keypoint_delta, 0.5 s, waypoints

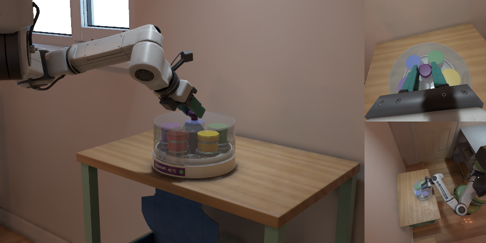R 31 312 1303, 51 64 57, 74 0 -67, 33. Camera 469, 0 25 97, 100 0 0

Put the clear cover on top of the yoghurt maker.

R499499500491501509510501491
